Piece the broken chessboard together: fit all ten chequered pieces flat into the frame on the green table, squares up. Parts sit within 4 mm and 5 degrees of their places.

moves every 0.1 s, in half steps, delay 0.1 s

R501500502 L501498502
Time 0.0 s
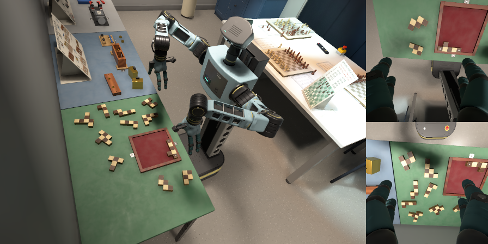C550 R502697484500600500547500412112t519434631i519566631m481566631r481434631e503655559 L540697391500600500453500588112t519566631i519434631m481434631r481566631e616655391

B503502501
B510507504
B520513508
B530520511
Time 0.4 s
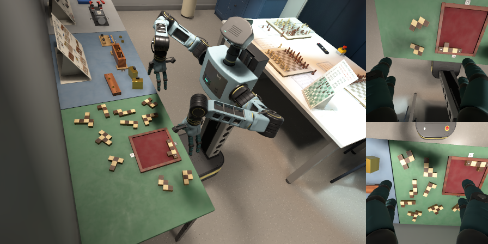C550 R500697479500600500548500412112t519434631i519566631m481566631r481434631e500655553 L540696387500600500452500588112t519566631i519434631m481434631r481566631e615655386

B538526514
R500500494 B544531517
B548534519
B551535520
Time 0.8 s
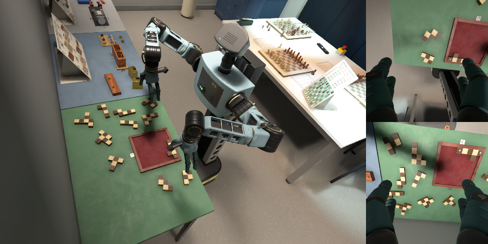C550 R491698453500600500552500415112t519434631i519566631m481566631r481434631e488655528 L535697362500600500448500585112t519566631i519434631m481434631r481566631e611655367

B551535520
B549534519
B546532518
B540528516
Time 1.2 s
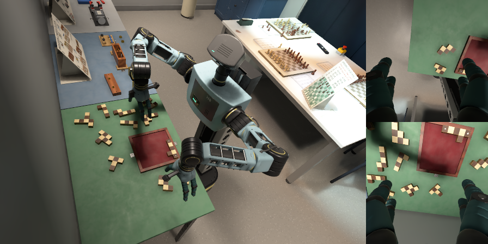C550 R483697422500600500557500418112t519434631i519566631m481566631r481434631e476655498 L532697334500600500443500582112t519566631i519434631m481434631r481566631e608655344

B533523513
B524516509
B515510506
hold
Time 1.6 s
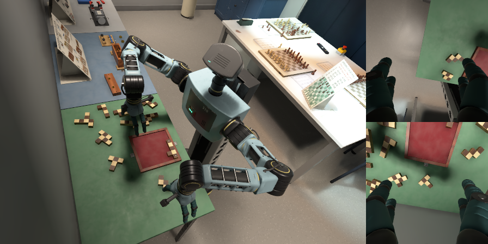C550 R479697406500600500559500420112t519434631i519566631m481566631r481434631e470655482 L532698320500600501440500580112t519566631i519434631m481434631r481566631e607655332

hold
hold
hold
hold
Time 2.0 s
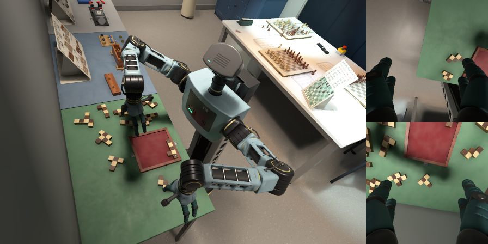C550 R480697407500600500560500420112t519434631i519566631m481566631r481434631e470655482 L532697321500600500440500580112t519566631i519434631m481434631r481566631e607655332

hold
hold
hold
hold
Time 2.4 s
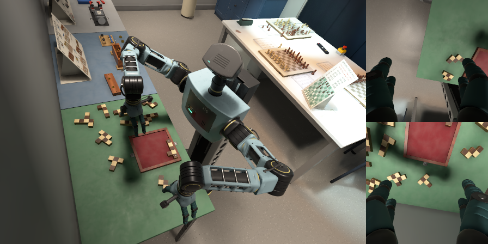C550 R480697407500600500560500420112t519434631i519566631m481566631r481434631e470655482 L532697320500600500440500580112t519566631i519434631m481434631r481566631e607655332

hold
hold
R488512522500514500500t500508500i500492500m500492500r500508500
R471528546500528500500t500512500i500488500m500488500r500512500
R450552576500548500500t500511500
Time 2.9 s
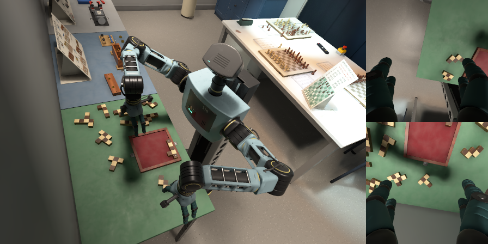C550 R479698408500600500556500417108t519438632i519562632m481562632r481438632e469656485 L532697320500600500440500580112t519566631i519434631m481434631r481566631e607655332

R436570597500562500500t500511499i500489499m500489499r500511499
R427584609500570500500t500511500i500489500m500489500r500511500e493546608
R425590614500574500500t500511500i500489500m500489500r500511500e503550611
R425592614502574501500t500512500i500488500m500488500r500512500
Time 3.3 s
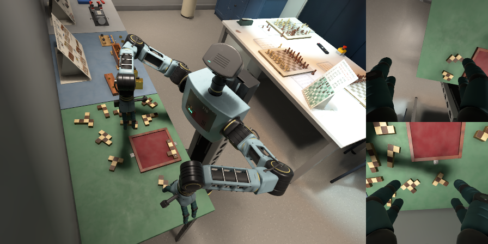C550 R468710423500600500525500403080t519453631i519549631m481549631r481451631e468663502 L532697321500600500440500580112t519566631i519434631m481434631r481566631e607655332

R425592614502576501500t500512500i500489500m500489500r500511500
R426594612502576501500t500512500i500489500m500489500r500511500
R423594614502576501500t500512500i500488500m500488500r500512500
R425596614502576501500t500505500i500488500m500488500r500512500
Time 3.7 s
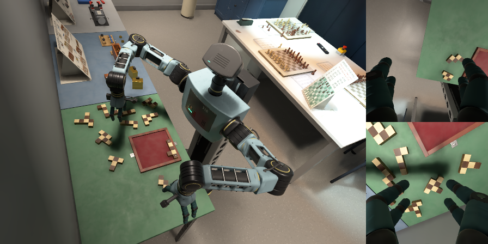C550 R455726442500600500481500402054t519467631i519537631m481537631r481464631e471674519 L532697321500600500440500580112t519566631i519434631m481434631r481566631e607655332

R423596614501576502500t500505500i500495500m500495500r500505500
R425598614501576502500t500503500i500495500m500495500r500506500
R423598614501576502500t500504499i500496499m500496499r500505499
R423600614502574501500t500509498i500487497m500487497r500513497
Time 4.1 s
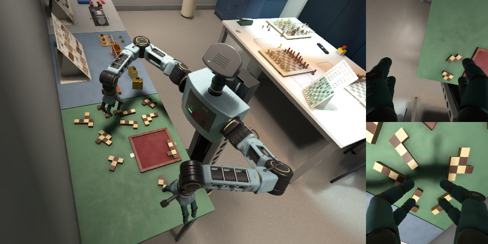C550 R442742461501600499441500419039t519473631i519528631m481528631r481472631e477683530 L532697321500600500440500580112t519566631i519434631m481434631r481566631e607655332

R426598611501572502500t500503499i500495499m500495499r500505499
R440582591501558502500t500499500i500501500m500501500r500499500
R458558563501542502500t500496501
R476532535i500504501m500504501
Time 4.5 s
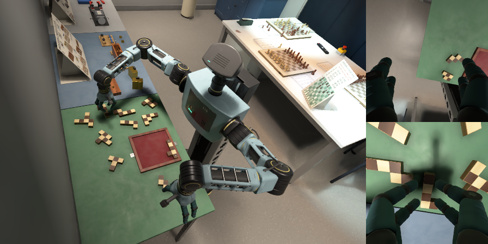C550 R430759479501600500413501450032t519476630i519524630m481524630r481477630e480686534 L532697321500600500440500580112t519566631i519434631m481434631r481566631e607655332

R490514514501510502500
hold
hold
R502498501
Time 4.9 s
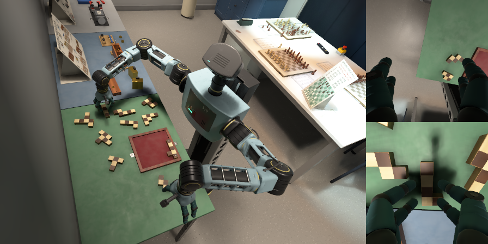C550 R428761480500600500411500454035t519475631i519526631m481526631r481475631e480687534 L532697321500600500440500580112t519566631i519434631m481434631r481566631e607655332

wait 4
R504496499
hold
hold
R502498501
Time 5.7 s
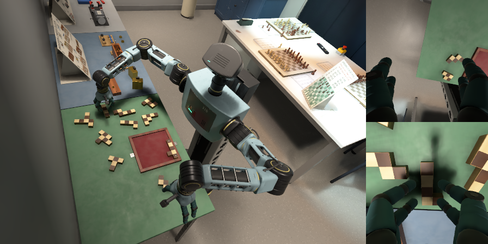C550 R428761480500600500411500454035t519475631i519526631m481526631r481475631e480687534 L532697321500600500440500580112t519566631i519434631m481434631r481566631e607655332

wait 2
R502516501
R502532501500502500500
R502542501
R502540501
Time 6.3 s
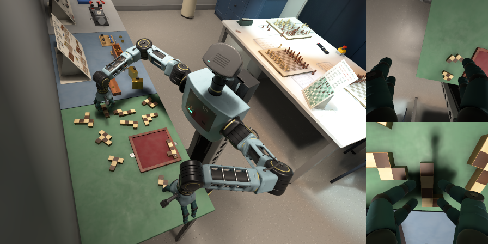C550 R428764480500600500411500454035t519475631i519526631m481526631r481475631e479687533 L532697321500600500440500580112t519566631i519434631m481434631r481566631e607655332

R502530501
R502518501t500505500i500494500m500494500r500505500
R502510501t500512500i500488500m500488500r500511500
Ri500488500m500488500
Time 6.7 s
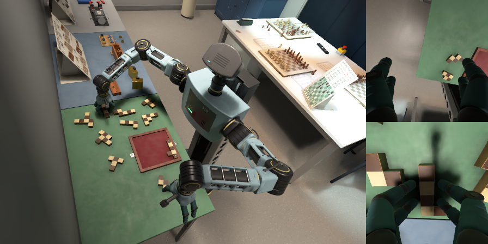C550 R428769480500600500411500454031t519477631i519524631m481524631r481477631e478687532 L532697321500600500440500580112t519566631i519434631m481434631r481566631e607655332

Rt500502499i500496499m500496499r500504499
Rt500504498i500492497m500492497r500507498
Ri500491496m500491496r500508497
Rt500505498
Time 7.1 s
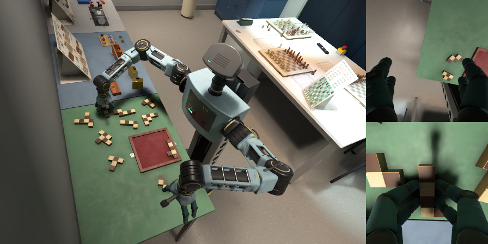C550 R428769480500600500411500454022t519481631i519519631m481519631r481481631e478687532 L532697321500600500440500580112t519566631i519434631m481434631r481566631e607655332

Rm500492497
hold
R502492501r500508497
R502482501
R502462501
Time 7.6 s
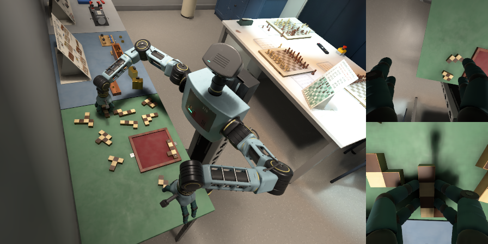C550 R428768480500600500411500454021t519481630i519518631m481518631r481481631e478687532 L532697321500600500440500580112t519566631i519434631m481434631r481566631e607655332

R505448497500496500500
R515450483500480500500
R530462465500460500500
R549476441500434500500
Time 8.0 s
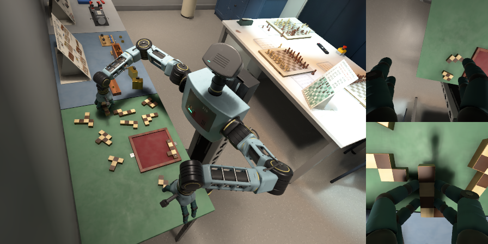C550 R430761478500600500416500446021t519481630i519518631m481518631r481481631e480687534 L532697321500600500440500580112t519566631i519434631m481434631r481566631e607655332

R567484423500412500500e482490481
R576486411500400500500e479488471
R579488408500394500500e473484462
R582492406500394500500e468482456
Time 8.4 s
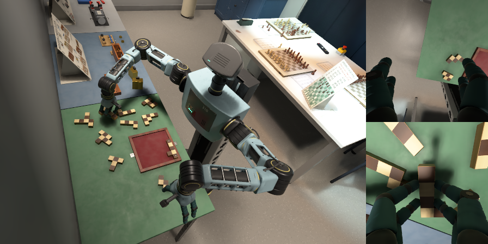C550 R441759464499600500455500411021t519481630i519518631m481518631r481481631e477685530 L532697321500600500440500580112t519566631i519434631m481434631r481566631e607655332

R579492408501392498500
R581494408501392498500
R581494408499392498500
R582496406499394498500
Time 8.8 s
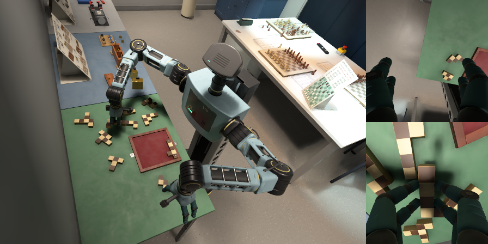C550 R455758449499600501516501401021t519481630i519518631m481518631r481481631e470682520 L532697321500600500440500580112t519566631i519434631m481434631r481566631e607655332

R580498406499394498500
R580498406498394499500e466484410
R579500408498394499500e472482399
R579500408498394499500e476486396
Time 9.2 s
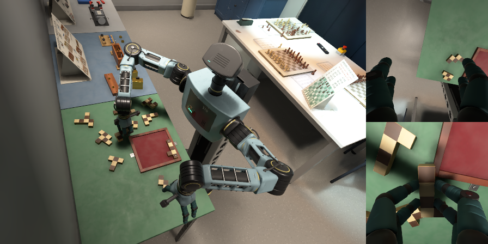C550 R468758433500600500571500429021t519481630i519518631m481518631r481481631e465680506 L532697321500600500440500580112t519566631i519434631m481434631r481566631e607655332

R581500408498392499500
R581502408498392499500
R581504408498392499500
R580506406498394499500e505504383
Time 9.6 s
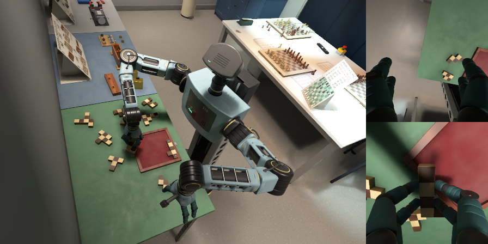C550 R481758417500600501599500484021t519481630i519518631m481518631r481481631e462679487 L532697321500600500440500580112t519566631i519434631m481434631r481566631e607655332

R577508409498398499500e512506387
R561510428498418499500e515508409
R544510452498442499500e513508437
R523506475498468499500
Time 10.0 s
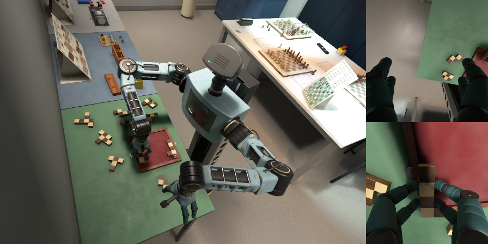C550 R492760403500600501593500537021t519481630i519518631m481518631r481481631e464680471 L532697320500600500440500580112t519566631i519434631m481434631r481566631e607655332

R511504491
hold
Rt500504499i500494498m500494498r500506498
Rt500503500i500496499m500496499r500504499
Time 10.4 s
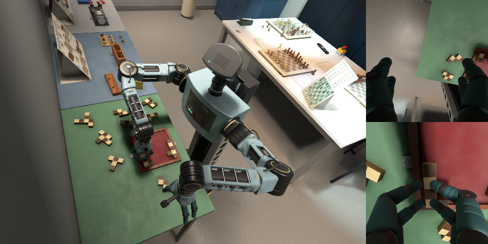C550 R493760402500600500592500540009t519486629i519511628m481511628r481488628e465681469 L532697321500600500440500580112t519566631i519434631m481434631r481566631e607655332

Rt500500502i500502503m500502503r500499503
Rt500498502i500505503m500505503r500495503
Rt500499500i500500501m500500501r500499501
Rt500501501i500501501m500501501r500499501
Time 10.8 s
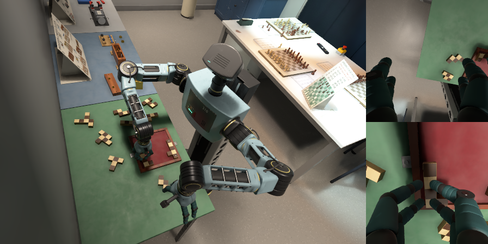C550 R493761402500600500592500540010t519486630i519512630m481512630r481487630e465681469 L532697320500600500440500580112t519566631i519434631m481434631r481566631e607655332

Rt500502499i500496499m500497499r500504499
R501500502t500501500i500499500m500499500r500502500
R503502503500498500500t500495500i500505500m500505500r500495500
R505504505t500489501i500512501m500512501r500488501
R505508505500496500500t500488501i500514501m500514501r500486501
R505508505502494501500
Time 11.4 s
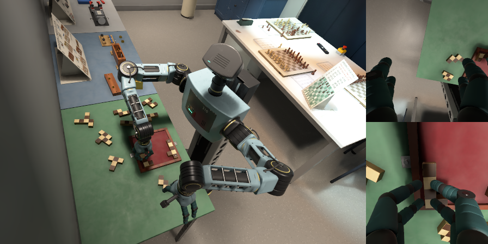C550 R493761403500600500591500541021t519480631i519517631m481518631r481482631e465681469 L532697320500600500440500580112t519566631i519434631m481434631r481566631e607655332

R507510506
R507508506502496501500
R505506505500496500500
R503510503
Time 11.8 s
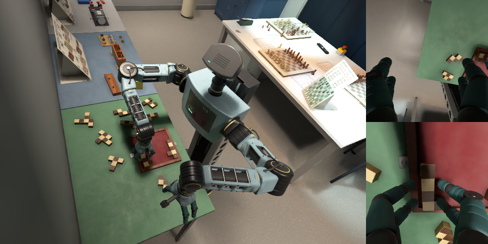C550 R494763403500600501590500543034t519475631i519525631m481526631r481475631e465682468 L532697320500600500440500580112t519566631i519434631m481434631r481566631e607655332

R501518502
R501522502
R501518502
R501512502t500512500i500488500m500488500r500512500
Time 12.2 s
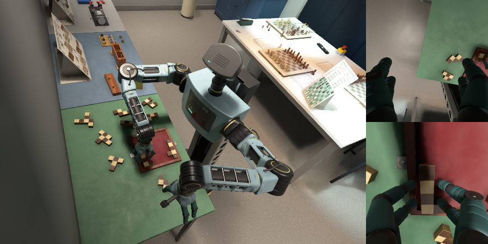C550 R495766403500600501590500544035t519475631i519525631m481526631r481475631e465683468 L532697320500600500440500580112t519566631i519434631m481434631r481566631e607655332

hold
R499502502t500506500i500494500m500494500r500506500
Rt500502498i500495498m500496498r500504498
Rt500505497i500490496m500491496r500509496
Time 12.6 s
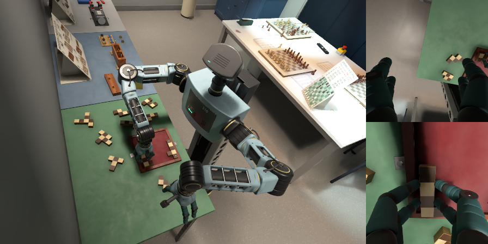C550 R495767403500600501590500544022t519481632i519520632m481520632r481481632e465684468 L532697320500600500440500580112t519566631i519434631m481434631r481566631e607655332

Ri500490496r500509496
Rm500492497r500508497
hold
R501498502i500492497
R501494502
R499494502500502500500
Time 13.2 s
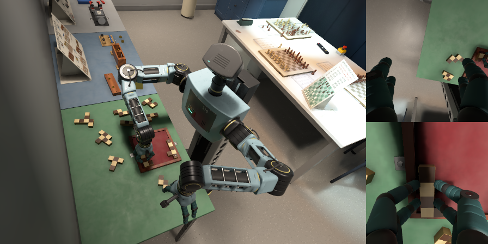C550 R495767403500600501590500544021t519482631i519519631m481519631r481481631e465684468 L532697320500600500440500580112t519566631i519434631m481434631r481566631e607655332

R496494501498504499500
R492498498498506499500
R490498497498508499500
R492500498
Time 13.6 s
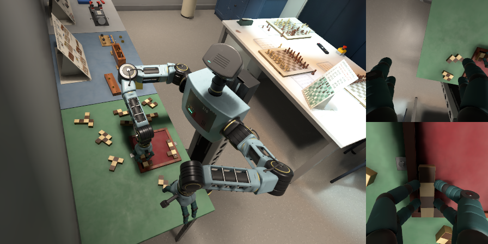C550 R493766403500600500591500541021t519482631i519519631m481519631r481481631e465684468 L532697320500600500440500580112t519566631i519434631m481434631r481566631e607655332

hold
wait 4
R499498504
hold
hold
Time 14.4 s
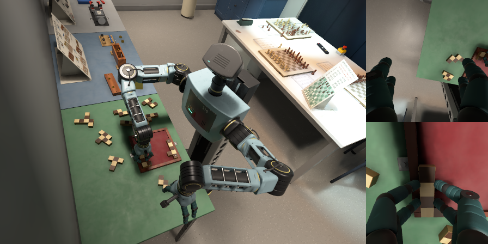C550 R493766403500600500591500540021t519482631i519519631m481519631r481481631e465684468 L532697320500600500440500580112t519566631i519434631m481434631r481566631e607655332

R501500504
hold
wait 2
R501502498
R499504496
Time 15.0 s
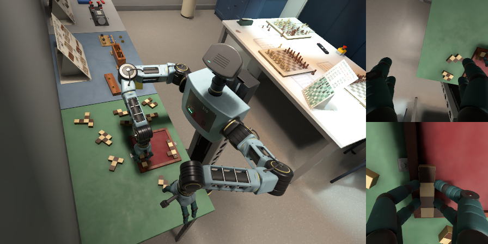C550 R493767403500600500591500540021t519482631i519519631m481519631r481481631e465684469 L532697320500600500440500580112t519566631i519434631m481434631r481566631e607655332

R499504496
hold
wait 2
Rt500502500i500496499m500496499r500504499
Rt500499500i500500501m500501500r500500501
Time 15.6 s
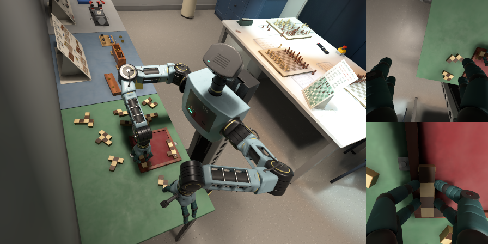C550 R493767402500600500591500540024t519480631i519520631m481520631r481480631e465684468 L532697320500600500440500580112t519566631i519434631m481434631r481566631e607655332

Rt500498500i500502500m500502500r500498500
Rt500496500i500504500m500504500r500496500
Rt500496500m500504500r500496500
R501500502i500503500r500497500
Rt500498500i500502500r500497500
Rt500498500i500502500
Rm500501500
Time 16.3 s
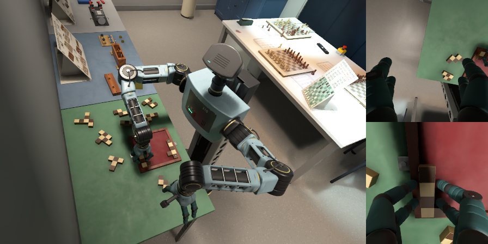C550 R493767402500600500591500540032t519476631i519524631m481524631r481476631e465684468 L532697320500600500440500580112t519566631i519434631m481434631r481566631e607655332

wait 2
R499490502 L499516520500506506500t500494500i500506500m500506500r500494500
R501478502 L495538540499514512500t500488500i500512500m500512500r500488500
R501456502 L491570564499524520500t500488500i500512500m500512500r500488500
R500444506499502502500t500499500m500501500r500499500 L488594582497532526500t500489500i500511500m500511500r500489500
